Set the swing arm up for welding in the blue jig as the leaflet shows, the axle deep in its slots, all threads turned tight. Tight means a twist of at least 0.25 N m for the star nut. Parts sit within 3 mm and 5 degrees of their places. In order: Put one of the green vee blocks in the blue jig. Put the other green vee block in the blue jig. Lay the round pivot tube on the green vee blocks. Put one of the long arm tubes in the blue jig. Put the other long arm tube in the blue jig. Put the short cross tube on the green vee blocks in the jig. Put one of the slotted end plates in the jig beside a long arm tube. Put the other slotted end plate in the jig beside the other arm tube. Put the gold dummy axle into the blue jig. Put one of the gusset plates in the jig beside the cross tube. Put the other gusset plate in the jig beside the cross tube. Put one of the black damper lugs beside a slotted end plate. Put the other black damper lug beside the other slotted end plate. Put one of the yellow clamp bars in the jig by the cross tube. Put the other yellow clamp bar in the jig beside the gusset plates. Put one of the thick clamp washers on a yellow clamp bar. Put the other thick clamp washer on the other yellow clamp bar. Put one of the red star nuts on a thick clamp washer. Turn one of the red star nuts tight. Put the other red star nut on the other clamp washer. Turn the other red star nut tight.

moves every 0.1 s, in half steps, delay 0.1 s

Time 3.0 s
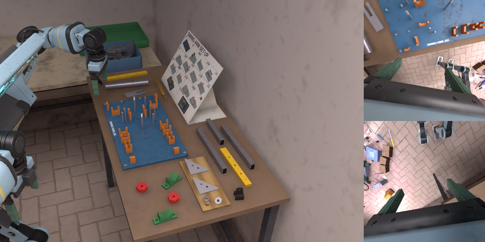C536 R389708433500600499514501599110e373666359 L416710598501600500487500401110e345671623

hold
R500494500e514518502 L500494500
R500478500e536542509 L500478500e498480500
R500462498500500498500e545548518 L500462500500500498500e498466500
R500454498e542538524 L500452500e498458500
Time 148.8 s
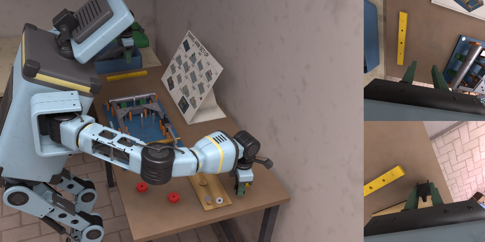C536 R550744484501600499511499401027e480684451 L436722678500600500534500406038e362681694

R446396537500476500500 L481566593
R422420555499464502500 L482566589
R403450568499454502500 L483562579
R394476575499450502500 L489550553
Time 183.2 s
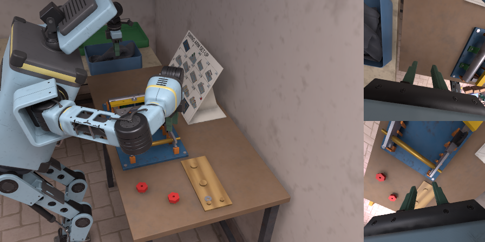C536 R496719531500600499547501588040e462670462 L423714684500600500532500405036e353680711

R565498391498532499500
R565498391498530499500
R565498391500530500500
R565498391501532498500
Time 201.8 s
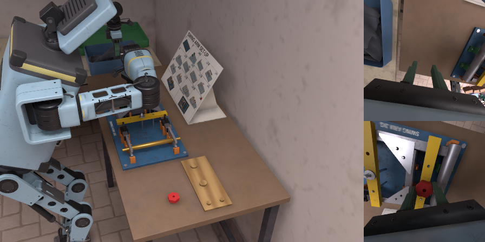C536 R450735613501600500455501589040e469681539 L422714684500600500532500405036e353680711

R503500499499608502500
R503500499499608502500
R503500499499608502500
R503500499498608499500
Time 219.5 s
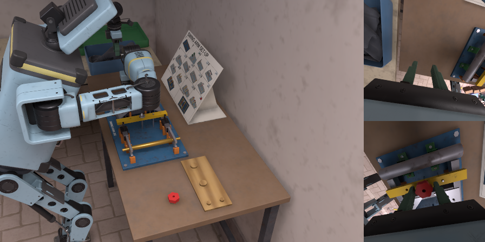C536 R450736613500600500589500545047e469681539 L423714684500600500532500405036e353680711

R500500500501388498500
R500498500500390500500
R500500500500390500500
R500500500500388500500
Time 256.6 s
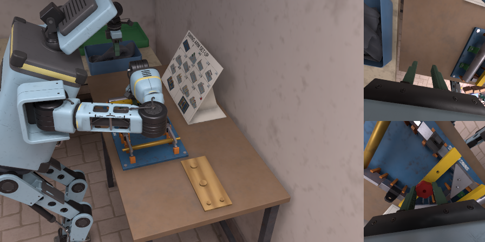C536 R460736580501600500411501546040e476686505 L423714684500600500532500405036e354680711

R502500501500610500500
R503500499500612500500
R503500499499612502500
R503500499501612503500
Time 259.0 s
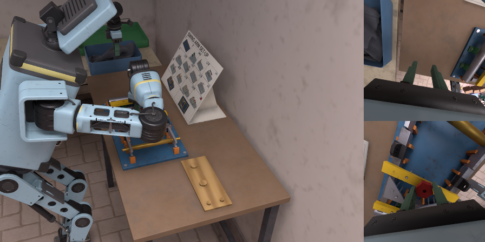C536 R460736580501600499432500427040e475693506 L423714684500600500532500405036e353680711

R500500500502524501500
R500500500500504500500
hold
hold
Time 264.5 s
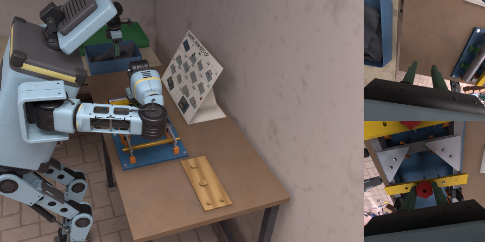C536 R460736581501600499600499507040e475689506 L423714684500600500532500405036e353680711

R501500496500612500500
R501500496500612500500
R501500498500612500500
R501500498500612500500
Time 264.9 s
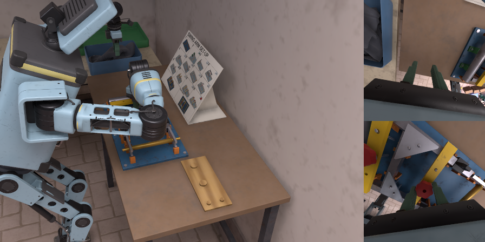C536 R460736581501600499579499439040e475690506 L423714684500600500532500405036e353680711

R501500498502612501500e499502497
R501500498502612501500
R501500498502612501500
R501500498502612501500
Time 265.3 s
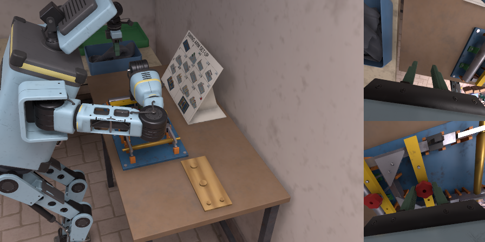C536 R460736581501600499508499400040e475691506 L423714684500600500532500405036e353680711

R501500498502612501500
R501500498502612501500
R501500498502606501510
R501500498502566501507
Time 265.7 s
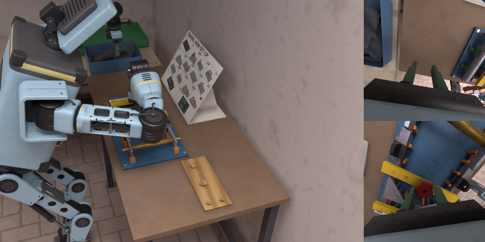C536 R460736580501600499426500433048e475694506 L423714684500600500532500405036e353680711

R500500500502524501500
hold
hold
hold
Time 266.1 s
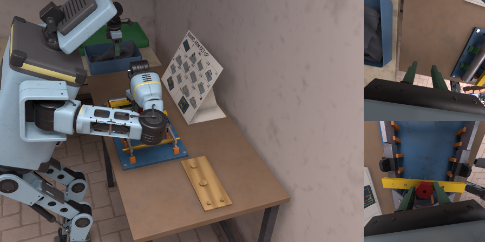C536 R460736580501600500419500442047e474694506 L423714684500600500532500405036e353680711

hold
R500500500500454500500e503488499
R500500500500408500500
R500500500501390498500
R500500500501388498500
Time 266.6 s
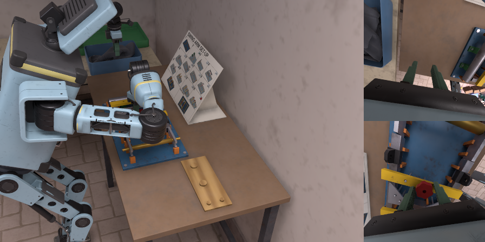C536 R460736580501600500460500408047e475692506 L423714684500600500532500405036e353680711

R500500500498388499500
R500500500498388499500
R500500500500388500500
R500500500500388500500e501488496
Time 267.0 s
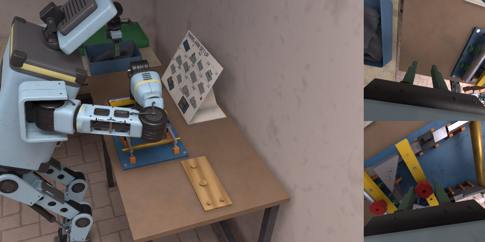C536 R460736580501600499532499405047e475691506 L423714684500600500532500405036e353680711

R500498500500388500500
R500498500501388498500
R500502500500388500500
R500500500500390500500
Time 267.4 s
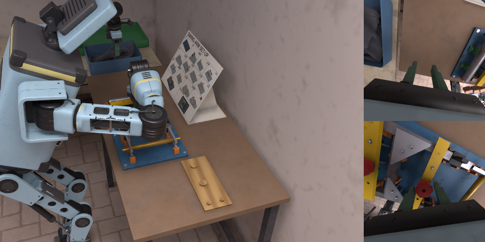C536 R460736580501600499592499460047e475689506 L423714684500600500532500405036e353680711

R500500500500390500500
R500500500500388500500e501492496
R500500500500388500500
R500500500501388498500
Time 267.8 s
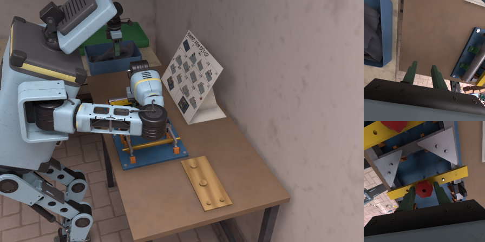C536 R460736580501600499592500540047e475688505 L423714684500600500532500405036e353680711

R500500500500388500500
R500500500500388500500
R500500500500388500500e501488503
R500500500500388500500
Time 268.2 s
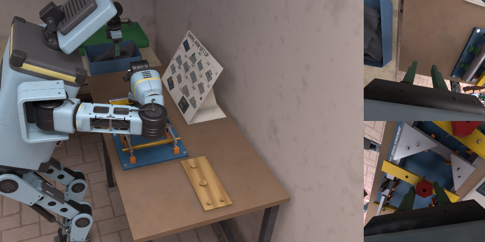C536 R460736580501600500522500598047e475687505 L423714684500600500532500405036e353680711

R500498500501390498500
R500498500501388498500
R500500500498388499500
R500502500498388499500
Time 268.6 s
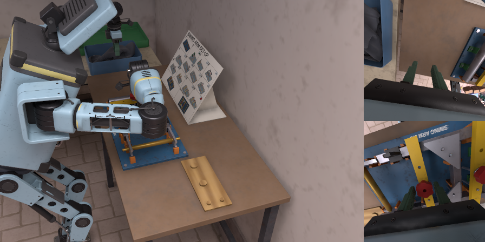C536 R460736580501600499443501582047e476686505 L423714684500600500532500405036e353680711

R500500500500388500500e500492500
R500500500500396500500
R500500500500434500500
hold
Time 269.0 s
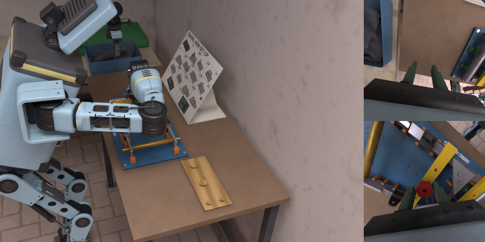C536 R460736580501600499404501529047e476685505 L423714684500600500532500405036e353680711

hold
R500500500500500500484
hold
hold
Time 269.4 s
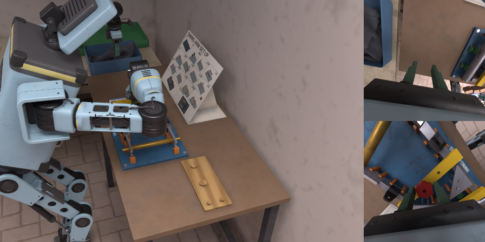C536 R460736580500600499403501525040e476685505 L423714684500600500532500405036e353680711

hold
hold
hold
R500500500500544500500
R500500500500586500500
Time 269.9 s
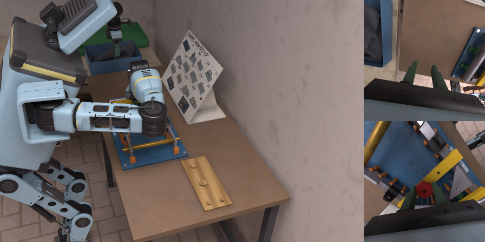C536 R460736580501600499411501545040e476685505 L423714684500600500532500405036e353680711

R502500501500602500500
R502500501500604500500
R503500499500604500500
R503500499500604500500e500498500
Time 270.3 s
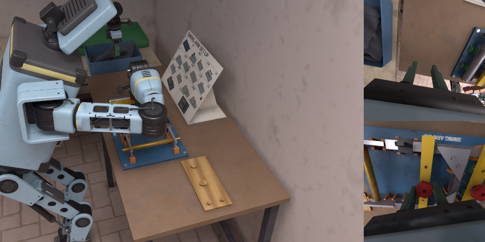C536 R460736580501600499467501594040e475687505 L422714684500600500532500405036e353680711

R503500499500604500500
R503500499500604500500
R503500499500604500500
R503500499502604501500
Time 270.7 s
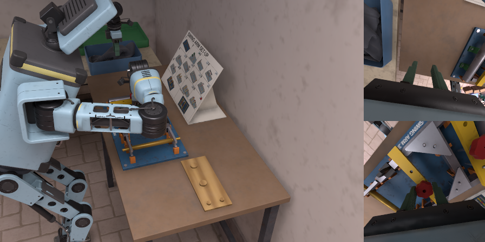C536 R460736581501600499533501594040e475687506 L423714684500600500532500405036e353680711

R503500499502604501500
R503500499502604501500
R503500499500604500500
R501500498500604500500e500500500
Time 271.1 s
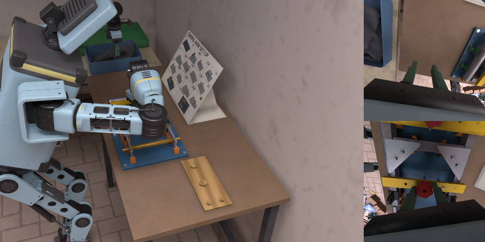C536 R460736581501600499589500545040e475689506 L423714684500600500532500405036e353680711

R501500496500604500500
R501500496500602500500
R501500496502602501500
R501500498502604501500
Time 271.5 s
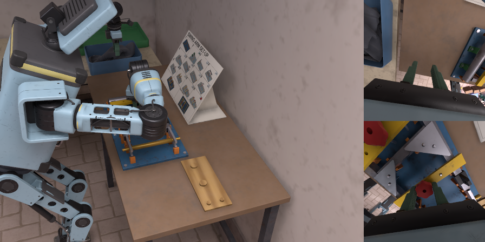C536 R460736581501600500592499461040e475689506 L423714684500600500532500405036e353680711

R501500498500604500500
R501500498499602502500
R501500498499586502500
R501500498499568502500
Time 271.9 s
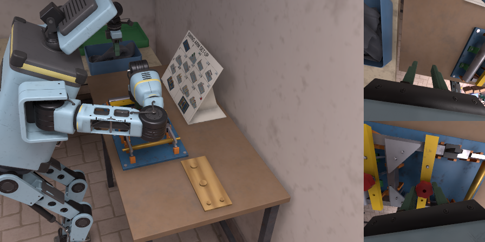C536 R460736581501600499552499415040e475691506 L423714684500600500532500405036e353680711

R501500498502558501500e499498496
R501500498502558501500
R501500498502558501500
R501500498502558501500
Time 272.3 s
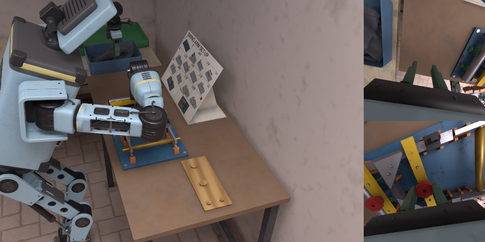C536 R460736581501600499512499401040e475691506 L423714684500600500532500405036e353680711

R501500498502556501500
R501500498502558501500
R501500498502558501500
R501500498502554501500
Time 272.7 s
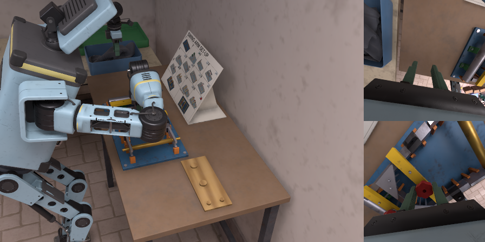C536 R460736581501600499470499405040e475692506 L423714684500600500532500405036e353680711

R501500498502534501500
R501500498502514501500
hold
hold
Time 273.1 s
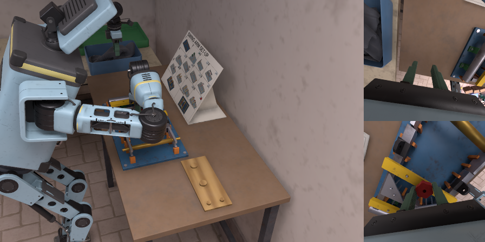C536 R460736581501600499456499410040e475693506 L423714684500600500532500405036e353680711

R501500498500516500500
R501500498500532500500
R501500498500538500500
R501500498500536500500
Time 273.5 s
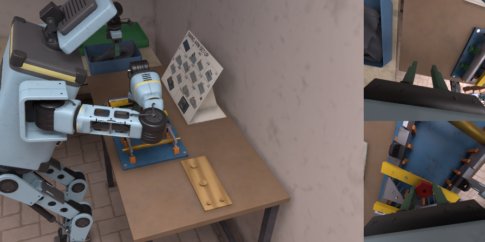C536 R460736580501600499439500421040e475693506 L423714684500600500532500405036e353680711

R501500498500524500500
hold
hold
R501500498500502500510
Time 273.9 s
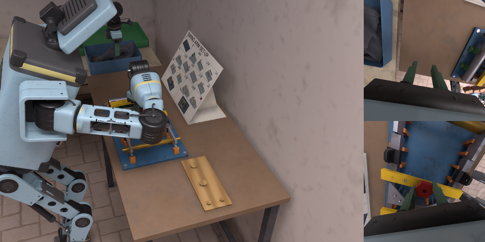C536 R460736580501600499434500425040e475694506 L423714684500600500532500405036e353680711

R501498498500500500509
R500484500e503484499
R501466498e506460496
R504438489e507432485
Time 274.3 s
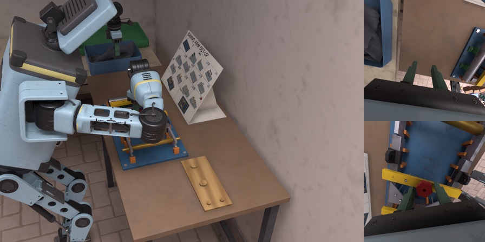C536 R460733580501600499434500425049e475690506 L423714684500600500532500405036e353680711

R508418469e503412470
R521422433e495428429
R534442400
R540458383
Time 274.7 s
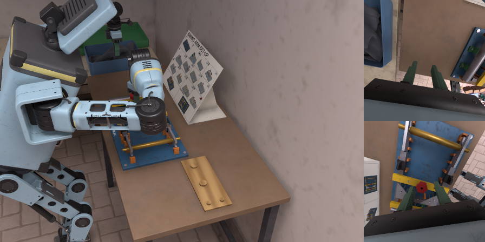C536 R464717567501600499434500425049e474676492 L423714684500600500532500405036e353680711

R541470379500498500500
R540472381
R537474390
R529480417
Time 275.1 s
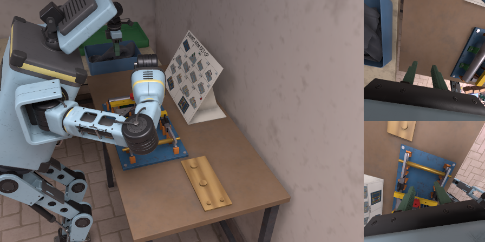C536 R473711542501600500434500425049e465675467 L423714684500600500532500405036e353680711

R519488447
R510494476
hold
R500500500
